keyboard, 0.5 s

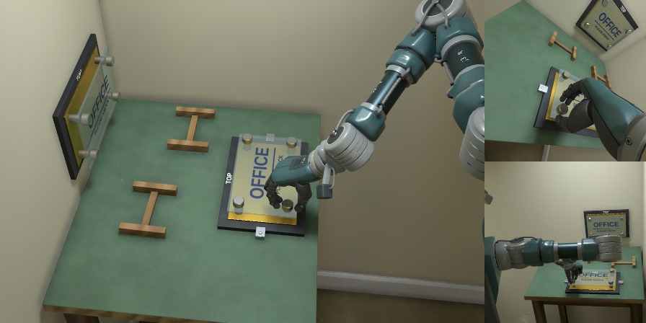R 109 1007 817, 1 100 0, -94 1 34, 29, tips 16 24 125, 24 68 125, 7 68 125, -10 42 59, -22 41 54. Base. Camera 1919, 1 73 68, 100 -1 0

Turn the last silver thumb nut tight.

> q34 x3 index 0 -1 0 middle -1 -1 1 ring 0 0 3 little 0 -1 3
